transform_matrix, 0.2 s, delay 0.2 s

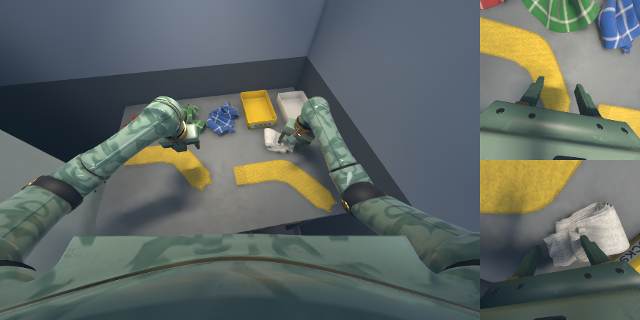R 523 -213 819, 6 11 -99, 46 88 13, 78. L 452 188 906, 25 5 -97, 18 -98 0, 60. Base. Head 0 60. Camera 122 0 1384, 50 0 -87, 0 -100 0
right matrix: -0.884 0.464 0.063 0.523 0.468 0.876 0.114 -0.213 -0.002 0.130 -0.992 0.819; gripper: 0.078
left matrix: 0.951 0.177 0.254 0.452 0.171 -0.984 0.046 0.188 0.258 0.000 -0.966 0.906; gripper: 0.060
base: 0.000 0.000 0.000
head: -0.001 1.049

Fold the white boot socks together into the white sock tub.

right matrix: -0.884 0.465 0.054 0.522 0.468 0.877 0.105 -0.212 0.002 0.118 -0.993 0.815; gripper: 0.071
